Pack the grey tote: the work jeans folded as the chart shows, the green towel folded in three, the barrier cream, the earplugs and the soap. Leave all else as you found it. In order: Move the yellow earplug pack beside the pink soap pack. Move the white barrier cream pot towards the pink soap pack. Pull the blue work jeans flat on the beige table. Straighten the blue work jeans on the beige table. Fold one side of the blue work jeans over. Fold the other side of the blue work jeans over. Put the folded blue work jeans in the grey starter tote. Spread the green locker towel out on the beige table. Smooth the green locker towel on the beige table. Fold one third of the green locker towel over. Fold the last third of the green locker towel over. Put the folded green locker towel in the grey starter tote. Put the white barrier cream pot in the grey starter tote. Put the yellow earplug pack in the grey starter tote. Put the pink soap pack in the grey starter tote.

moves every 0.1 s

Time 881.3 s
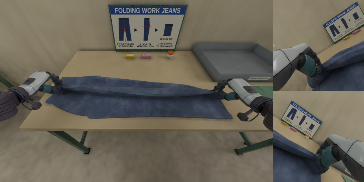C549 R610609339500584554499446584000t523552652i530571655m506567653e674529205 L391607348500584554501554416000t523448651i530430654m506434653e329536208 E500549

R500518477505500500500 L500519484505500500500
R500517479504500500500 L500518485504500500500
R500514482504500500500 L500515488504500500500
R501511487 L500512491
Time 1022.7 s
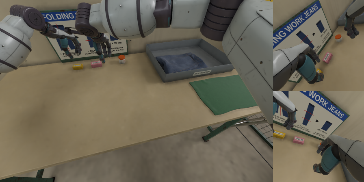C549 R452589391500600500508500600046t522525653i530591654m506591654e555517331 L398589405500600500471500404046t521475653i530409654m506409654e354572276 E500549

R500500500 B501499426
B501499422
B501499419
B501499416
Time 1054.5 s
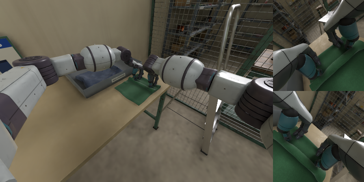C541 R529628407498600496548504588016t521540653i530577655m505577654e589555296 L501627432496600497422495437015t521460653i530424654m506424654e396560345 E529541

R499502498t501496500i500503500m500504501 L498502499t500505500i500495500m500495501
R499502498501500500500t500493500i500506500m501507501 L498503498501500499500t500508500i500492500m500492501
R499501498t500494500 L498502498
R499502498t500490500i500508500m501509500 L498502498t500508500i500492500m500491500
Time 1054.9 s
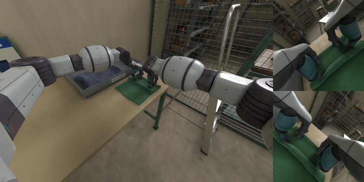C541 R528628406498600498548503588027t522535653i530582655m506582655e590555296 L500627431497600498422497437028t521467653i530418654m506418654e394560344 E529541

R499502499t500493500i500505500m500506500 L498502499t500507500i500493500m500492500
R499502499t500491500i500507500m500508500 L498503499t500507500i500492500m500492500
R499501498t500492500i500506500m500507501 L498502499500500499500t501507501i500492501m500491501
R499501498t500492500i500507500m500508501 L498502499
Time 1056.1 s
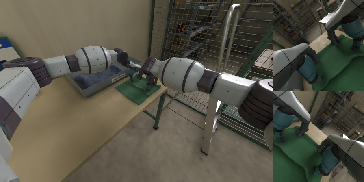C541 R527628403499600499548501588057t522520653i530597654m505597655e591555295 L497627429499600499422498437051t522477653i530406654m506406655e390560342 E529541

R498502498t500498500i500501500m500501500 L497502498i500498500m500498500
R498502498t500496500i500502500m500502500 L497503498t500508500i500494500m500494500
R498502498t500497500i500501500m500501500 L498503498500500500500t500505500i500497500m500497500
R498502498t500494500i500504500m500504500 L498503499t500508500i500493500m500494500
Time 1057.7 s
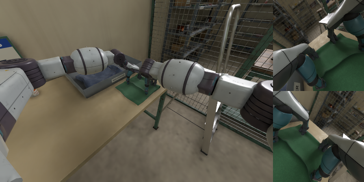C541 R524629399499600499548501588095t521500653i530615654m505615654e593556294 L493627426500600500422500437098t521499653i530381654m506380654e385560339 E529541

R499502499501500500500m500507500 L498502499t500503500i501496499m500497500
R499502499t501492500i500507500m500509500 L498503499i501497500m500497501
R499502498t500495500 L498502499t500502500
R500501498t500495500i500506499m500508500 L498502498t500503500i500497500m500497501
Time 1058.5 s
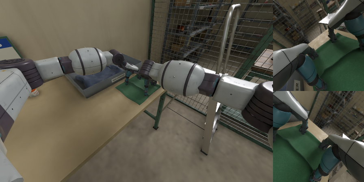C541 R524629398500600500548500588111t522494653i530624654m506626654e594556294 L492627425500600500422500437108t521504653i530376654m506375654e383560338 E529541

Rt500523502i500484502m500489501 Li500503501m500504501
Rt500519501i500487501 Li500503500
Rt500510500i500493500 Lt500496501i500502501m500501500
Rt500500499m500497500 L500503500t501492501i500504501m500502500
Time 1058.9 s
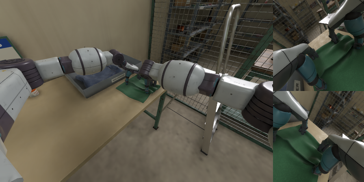C541 R524629398500600501548500588076t522516655i530609656m506616655e594556294 L492627425500600500422500437104t521502653i530378655m506377655e383560338 E529541

Rt500495499i500499499 Lt500491501i500504501
Rt500494499i500500499m500498500 Li500504501
Rm500497500 Lm500503500
Rt500497499 Lt501500500i500502500m500502500
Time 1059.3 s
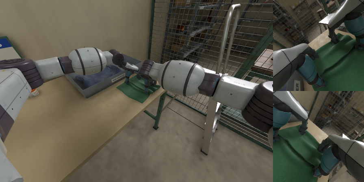C541 R524629398500600501548500588082t521510654i530610655m506614655e593556294 L492627425500600500422500437095t521495654i530380656m506378654e383560338 E529541

Rt500497499 Lt500502500
Rm500498500 Li500501499
Rt500499500m500498500 Lt500503499
Li500501500
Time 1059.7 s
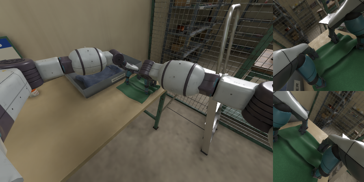C541 R524629398500600501548500588083t521508653i530610655m506613654e593556294 L492627425500600500422500437097t521497654i530380655m506379654e383560338 E529541

Rm500498500
Rt500499500
Lm500502500
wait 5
Rt500495500i500504500m500503500 Lt500503500i500499500m500499500
Rt500486500i500509501m500511501 Lt500510500i500494500m500495500
Rt500481499i500517499m500517500 Lt500513499i500492499m500491500
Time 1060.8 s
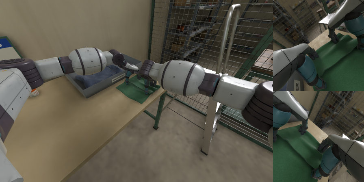C541 R524629398500600501548500588088t521504654i530612655m506614654e593556294 L492627425500600500422500437101t521500653i530380655m506379654e383560338 E529541

Rt500485498m500516500 Lt500511498m500491500
Ri500512497m500511499 Lt500506499i500493498m500494500
R500502501i500508497m500507499 Lm500496500
Ri500506498 Li500496498
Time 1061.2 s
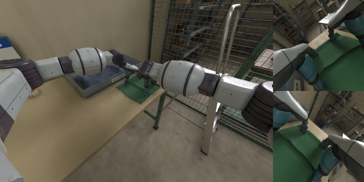C541 R524629398500600500548500588119t521487652i530631653m506633654e593556294 L492628425500600500422500437119t521514652i530369653m506369654e383560338 E529541

Rm500502500 Li500498499
Ri500499501m501500500
Ri500497501m500499500 Li501500500m500500501
Ri500496501m500498500 Li500502501
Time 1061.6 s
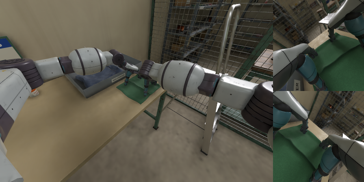C541 R524629398500600500548500588119t521486652i530633652m506634654e593556294 L492628425500600500422500437119t521514652i530368652m506368654e383560338 E529541

Rm500497501 Li500504501m500501501
Li500506502m500501500
Ri500504499m500497501 Li500507502
Ri500505498 Li500507502m500501500
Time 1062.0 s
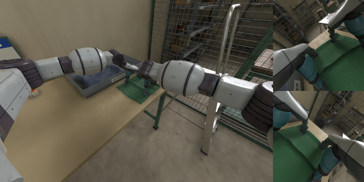C541 R524629398500600500548500588119t521486652i530626655m506632654e593556294 L492627425500600500422500437119t521514652i530372653m506369655e383560338 E529541

Ri500506498 Li500507502
Rm500497500 Li500507502
Ri500505498 Li500506502
Ri500503499 Li500506501m500501500
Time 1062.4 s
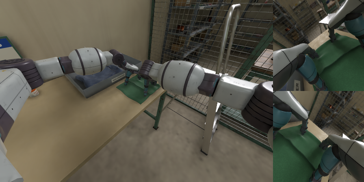C541 R524629398500600500548500588119t521487652i530631653m506630654e593556294 L492627425500600500422500437119t521514652i530378655m506369655e383560338 E529541

hold
hold
hold
Ri500499501 Li500504501
Ri500498501 Li500505502
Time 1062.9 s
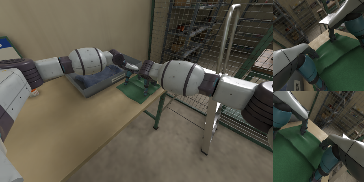C541 R524629398500600500548500588119t521487652i530632653m506630654e593556294 L492627425501600500422500437118t521514652i530380655m506370655e383560338 E529541

Ri500498501 Lm500499500
Rm500499501 Li500505501
Li500503500
Li500502500
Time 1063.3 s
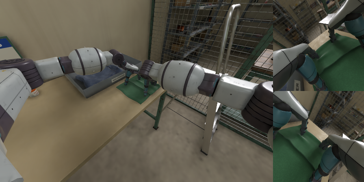C541 R524629398500600500548500588119t521486652i530630654m506630655e593556294 L492627425501600500422501437117t521514652i530381656m506370655e383560338 E529541

Li500501500
Li500501500
hold
Li500501500
Li500501500
hold
Rm500499500 Lm500499500
Li500502501
hold
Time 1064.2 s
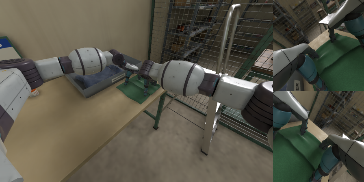C541 R524629398500600500548500588119t521487652i530629654m506630655e593556294 L492627425500600500422500437118t521514652i529380656m506370655e383560338 E529541

Li500503501
Li500502500
Ri501501500
Li500501500
hold
Ri500501500m499500500 Lm500499499
hold
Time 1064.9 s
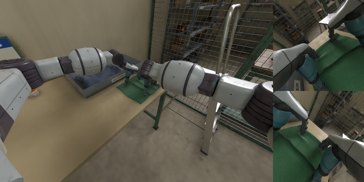C541 R524629398500600500548500588119t521487652i531630653m506630655e593556294 L492627425501600500422500437118t521514652i529380656m506370655e383560338 E529541

hold
Ri499500500
hold
Li500502501m499499501
Rm501500500
hold
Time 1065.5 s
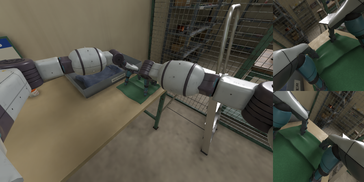C541 R524629398500600500548500588119t521487652i530630653m505630654e593556294 L492627425501600500422500437119t521514652i529380656m506369654e383560338 E529541

hold
Li500500499m499500500
Li500499499m500500499
Ri501500500 Li500498499m501500500
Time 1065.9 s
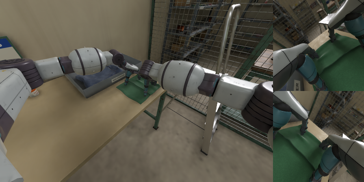C541 R524629398500600500548500588119t521487652i530630653m506630654e593556294 L492627425500600500422500437119t521514652i529379655m506369654e383560338 E529541

Lm501500500
Li501500500
hold
Ri500501500 Li500502501
Rm499500500 Li500503501m499500500
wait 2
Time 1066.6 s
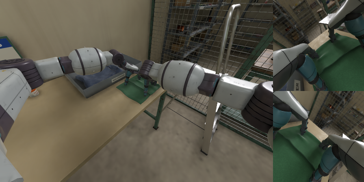C541 R524629398500600500548500588119t521487652i530630653m506630654e593556294 L492627425500600500422500437119t521514652i530380656m506369654e383560338 E529541

R500499501 L500500500
R500495500i499500500 L500496500m500501501
R500490500 L500492500
R500487500 L501488500
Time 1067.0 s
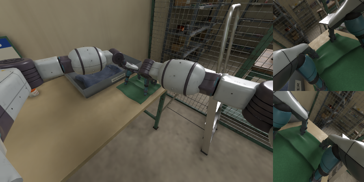C542 R524628397500600500548500588119t521487652i530630653m505630654e594555294 L492626424500600500422500437118t521514652i530381656m506370655e383559338 E529541

R500485500m501500500 L501485500i500494499
R500486500t500503501i500497501m501497500 L500485500t500497501i500493499m500503500
R499487499500501500500 L499486500i500494499
R498487498t500505501i500499500m500498500e500490501 L498487499500499500500t500495501i500500499m500501499
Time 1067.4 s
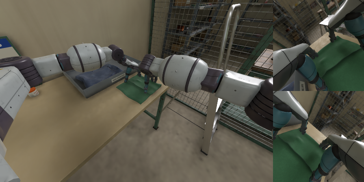C541 R523621397499600500548500588119t521488652i529628654m506628654e594553294 L492620424500600500422500437118t521512653i530375655m506373655e383558338 E529541

R497487496500501500500i500497501m500497500 L497487498i500502500m500502500
R496486494500501500500t500505501m500498500 L495486497500499500500t500496501i500499500m500500499
R494487492499502500500t500515503i500490503m500494501 L493486495500499500500t500485502i500507502m500505500
R493487491t500504500i501497500m500497500 L491487495500498500500t500497500i500503500m500502500
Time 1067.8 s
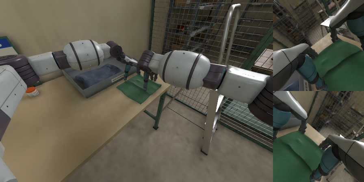C542 R522615395499600500550500587108t521496654i529624655m506625655e594549294 L490614423500600500423500436109t521505654i530376655m506374654e380556337 E529541

R492489490t500502499i501496499m500495500 L490488494t500498499m500505500
R492489488500501499500i500496498m500496499 L490488493500499500500t500502499i500500499m500506500
R491490487t500502499i500496498m500495500 L489489493t500498499i500502499m500505500
R490491487500501500500t500505500i500495499m500495500e499492501 L489491492500499500500t500496500i500505500m500505500
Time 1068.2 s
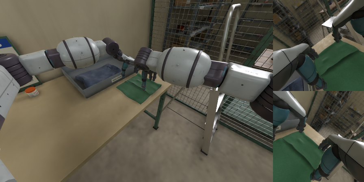C542 R519611390500600500551500586098t521499653i530616655m506619654e595547294 L486609420500600500424500434100t522501653i530381655m506381654e376554334 E529541

R490493488499502500500t500506500i500496500m500494500 L488493492t500496500i500507500m500505500
R490494488t500506500i500495500m500494500 L489494492499499500500t500495500i500505500m500506500
R490497489t500505500i500495500m500495500 L489497492499499501500i500506500m500505500
R492499489500501500500t500505500i500495500m500494500 L490498493t500495500m500506500
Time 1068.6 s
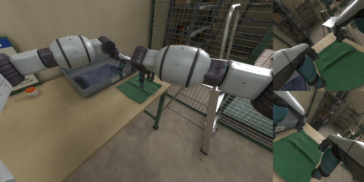C541 R515608386500600500553500585086t521505653i530611655m506613654e594545294 L482607417500600500425500433089t522496653i530387655m506386654e371552331 E529541

R492500489t500505500i500495500m500495500 L491499492500499500500t500496500i500506500m500505500
R491500489t500506500i500494500m500494500 L490500492t500494500m500506500e489493492
R490501489i500495500m500495500e497498502 L489501492t500492500i500507500m500507500e489494491
R490501489t500505500i500494500m500494500 L489501491t500490500i500508500m500506500
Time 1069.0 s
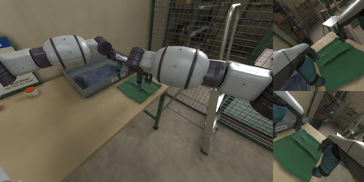C542 R511608381500600500553500585073t521511653i530604655m506606654e593545294 L477606414500600500426500432077t522491653i530393655m506393654e367550327 E529541

R490502490t500504500i500495500m500493500 L489502491t500490500i500510500m500507500
R490504489499501500500t500505500i500494500 L489503491500499500500t500491500i500510500m500506500
R490504488t500507500i500495500m500493500 L489504491t500492500i500505500m500508500
R490504488t500510500i500494500m500494500 L488505490t500497500i500505500
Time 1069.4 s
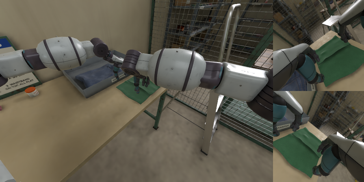C542 R507609376500600499554500584061t521517653i530598655m506599654e592546295 L473607410500600500427500432055t522479653i530405655m506402655e362550323 E529541

R490505489t500510500i500495500m500492500 L490505490t500498500i500506500m500505500
R492505491t500509500i500495500m499495500e496499502 L491505492t500497500i500506500m500505500
R494505494500501500500t500502500i500495500m499495500 L493504494i500505500m500505500
R496504496t500502500i500495500m500495500 L495503496t500496500m500505500
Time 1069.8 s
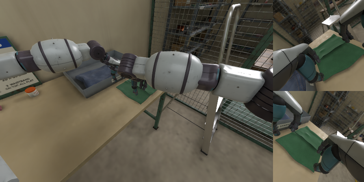C541 R504611372500600500555500584042t521528653i530590655m506590654e591547296 L469610406500600500427500432043t522475653i529412655m506410655e359549320 E529541

R497503497i500498500m500499500 L497502498t500496500m500504500
Rt501511498i500493499m500497499 Lt500493499i500505499
Rt500501500i500498500m500499500 Lt500499500i500501500
Rt500505499i500496499m500497499 Lt499500500
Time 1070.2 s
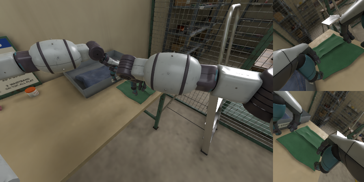C542 R503612371500600500555500584031t522534652i530584654m506586654e590547296 L468610406500600500427500432034t522469653i529416654m506414654e358549319 E529541

Rt499496501i500501501m500500501 Lt499501500
R499503499 L499503499
R498506498501500499500t500498501m500500501 L498506497501499499500t500499500m500501500
R497511498502501499500m500499500 L497511495
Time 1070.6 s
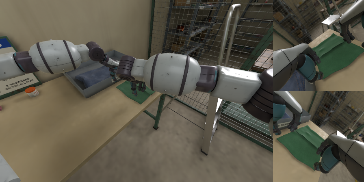C542 R502613371500600500555500584035t521530653i530585655m506586655e590548296 L467611405500600500427500431035t521470653i529415655m506414654e358549318 E529541

R497513498503501499500t500501500i500499500m500498500 L497514494501500498500t500499500i500501500m500502500
R497516497503501499500t500501500 L497516495502500497500t500498500i500503500m500501500
R498517497503501498500t500501500i500498500 L497517496502500497500t501494499i500505499m500502499
R498518498t500501500m500499500e494508502 L498518497502500498500t500499500i500501500m500501500
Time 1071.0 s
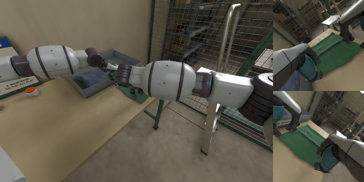C542 R501618370502600503556496583033t521531653i529585655m506584655e589552296 L466616403503600503428504431032t521469653i529416655m506415654e355550315 E529541

R499518500501501499500e496506501 L499517499
R500517500 L500516500
R500514500 L501514500
R500510500 L501511500
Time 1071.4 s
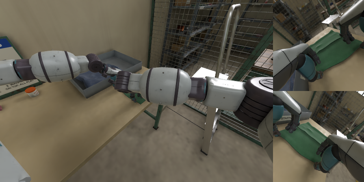C542 R501626370503600505557494582031t521532653i529583655m506584655e587555297 L466624403504600504427506431031t521468653i529417655m506416654e355551315 E529541

R500507500 L500508500
R500504500
hold
hold
hold
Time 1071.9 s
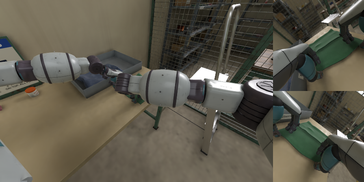C542 R501628370503600505557494582031t521532653i529583655m506584655e587556296 L466626403504600504427506431031t521468653i529417655m506416654e356551316 E529541

hold
R500501500 L500501500
R500502500 L500502500
R500502500 L500503500
R500502500 L500503500
